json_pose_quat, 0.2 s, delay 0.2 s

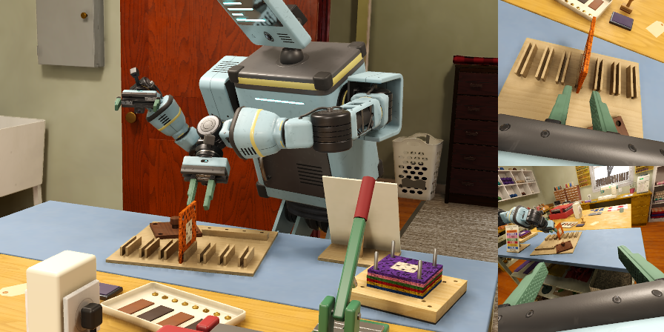R 257 -480 260, 77 62 -17, 63 -78 1, 110. L 597 76 109, 63 30 -72, 41 -91 -2, 30. Base. Camera 1864 1159 548, -79 -58 -20, -60 80 2
{"right": {"position": [0.257, -0.480, 0.260], "rotation": [0.210, -0.719, -0.257, -0.611], "gripper": 0.110}, "left": {"position": [0.597, 0.076, 0.109], "rotation": [0.089, -0.906, -0.193, -0.365], "gripper": 0.030}, "base": [0.000, 0.000, 0.000]}

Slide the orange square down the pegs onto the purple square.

{"right": {"position": [0.257, -0.479, 0.261]}, "left": {"position": [0.634, 0.094, 0.080]}}
